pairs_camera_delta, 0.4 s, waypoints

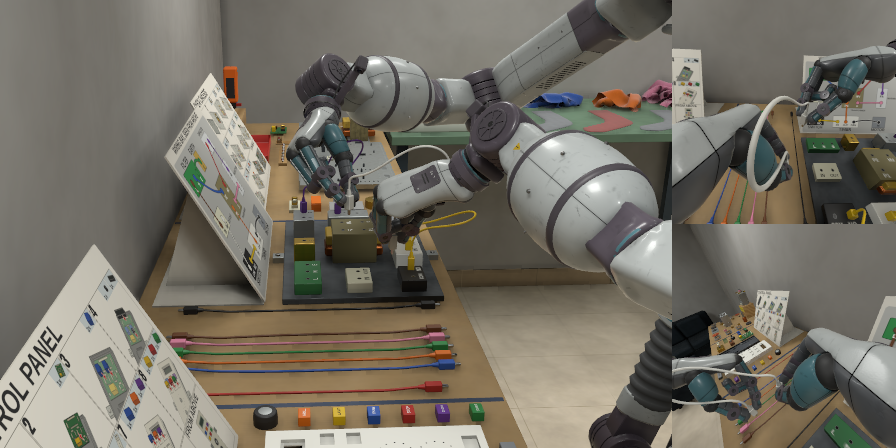R 13 -50 1253, 49 83 -26, -74 24 -63, 0, tips 21 46 153, 24 73 156, 9 56 79. L 91 17 1223, -14 61 78, 96 -11 26, 0, tips 21 -44 153, 24 -70 155, 9 -55 79. Base. Camera 582, 0 -94 -34

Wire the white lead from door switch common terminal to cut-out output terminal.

R: position x=+14 y=+33 z=+97 rotation rx=+0.2 ry=-0.1 rz=-0.8 grip=+1 thumb thumb_x=+1 thumb_y=+7 thumb_z=-2 index index_x=+1 index_y=-7 index_z=-2 middle middle_x=+0 middle_y=-1 middle_z=+3 | L: position x=+39 y=-14 z=+88 rotation rx=-1.5 ry=-11.3 rz=-2.9 thumb thumb_x=+3 thumb_y=-15 thumb_z=-5 index index_x=+3 index_y=+16 index_z=-6 middle middle_x=+0 middle_y=+0 middle_z=+1 | base forward=+0 left=+0 turn_left=+0.0
